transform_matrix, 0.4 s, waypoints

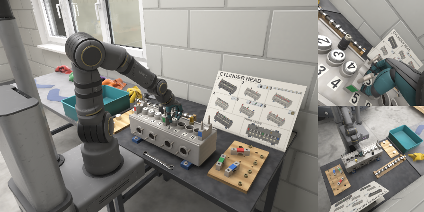R 411 -56 934, 0 0 -100, 100 -8 0, 29, tips 12 17 104, 20 59 105, 6 59 105. Base. Camera -276 -609 1433, 66 61 -44, 66 -75 -5
matrix: 0.079 0.997 -0.002 0.411 0.997 -0.079 0.001 -0.056 0.001 -0.002 -1.000 0.934; gripper: 0.029; thumb: 0.012 0.017 0.104; index: 0.020 0.059 0.105; middle: 0.006 0.059 0.105
base: 0.000 0.000 0.000

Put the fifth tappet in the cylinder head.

matrix: 0.079 0.997 -0.002 0.409 0.997 -0.079 0.001 -0.044 0.001 -0.002 -1.000 0.997; gripper: 0.049; thumb: 0.012 0.008 0.104; index: 0.020 0.070 0.105; middle: 0.006 0.071 0.105
